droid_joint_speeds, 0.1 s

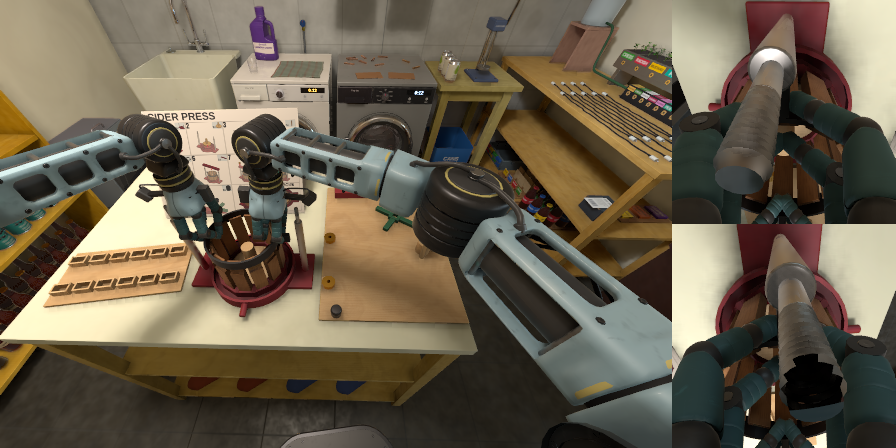R joints 87 -5 -85 56 -92 88 68, 512 90 991, -2 9 -100, -99 13 4, 3, tips 19 -9 129, 19 10 130, -19 5 130, -19 -4 130. L joints 98 45 -101 84 -79 84 30, 531 228 992, -5 -7 -100, 99 -13 -4, 3, tips 19 8 129, 19 -11 130, -19 -5 130, -19 4 130. Torso joints 728. Base. Head -6 48. Camera 134 -7 1427, 67 -7 -74, -11 -99 0

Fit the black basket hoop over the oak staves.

[-0.04, 0.02, -0.02, 0.03, -0.02, -0.04, 0.01, 1.00, 0.000, 0.000, 0.000, 0.000, 0.000, 0.000, 0.000, 0.000, 0.000, 0.000, 0.000, 0.000, -0.04, 0.00, -0.01, 0.00, -0.02, -0.04, -0.01, 1.00, 0.000, 0.000, 0.000, 0.000, 0.000, 0.000, 0.000, 0.000, 0.000, 0.000, 0.000, 0.000, 0.000, 0.000, 0.000, 0.00, 0.00, 0.00]
